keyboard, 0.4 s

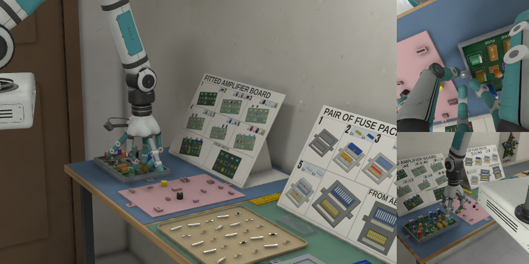R -162 593 1777, 0 100 0, 66 0 75, 25, tips 0 -20 146, 110 -36 132, 12 16 146, -12 16 146, -111 -36 131. Base. Camera 650, 0 27 96, 100 0 0

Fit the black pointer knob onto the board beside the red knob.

> d50 f6 s67 e45 index 1 0 -1
